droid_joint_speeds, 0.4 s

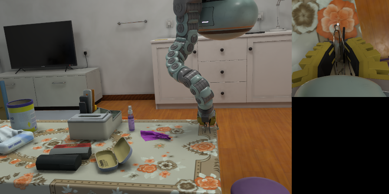R joints -96 -3 26 20 78 -33 48, 268 136 33, -43 -37 -82, -65 76 -1, 14. Torso joints 379. Camera 1171 1062 487, -51 -83 -24, -84 54 -7

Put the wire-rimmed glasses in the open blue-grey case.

[0.26, 0.00, 0.14, 0.11, 0.30, -0.06, 0.21, 0.87, -0.001]
